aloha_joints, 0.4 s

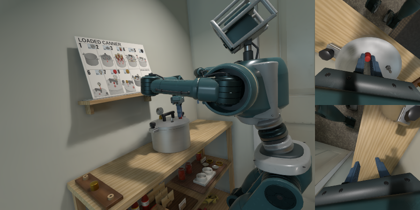R joints 125 60 -114 114 -71 90 -70, 396 -270 235, -1 0 -100, 87 50 -1, 46. L joints 99 13 -90 94 -81 91 -79, 418 -14 194, 0 0 -100, -34 94 0, 16. Torso joints 373. Base. Camera -151 789 397, 68 -73 -13, -74 -67 -12
[1.721, 0.225, -1.579, 1.635, -1.417, 1.587, -1.383, 0.15, 2.186, 1.049, -1.997, 1.995, -1.245, 1.572, -1.215, 0.41, 0.373, 0.000, 0.000, 0.000]

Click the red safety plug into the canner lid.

[1.711, 0.223, -1.616, 1.633, -1.426, 1.554, -1.389, 0.00, 2.185, 1.045, -1.997, 1.985, -1.243, 1.573, -1.220, 0.41, 0.371, 0.000, 0.000, 0.000]
